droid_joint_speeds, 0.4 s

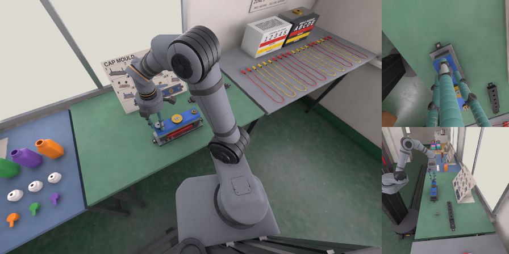R joints -3 -45 22 109 -16 59 -97, 440 259 134, 0 -1 -100, 77 64 -1, 42. Torso joints 722. Base. Head -8 57. Camera 9 159 743, 54 -7 -84, -13 -99 0

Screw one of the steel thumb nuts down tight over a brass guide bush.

[0.13, -0.18, 0.04, -0.07, -0.02, 0.03, -1.95, 0.67, 0.000, 0.000, 0.000, 0.000, 0.00, 0.00]
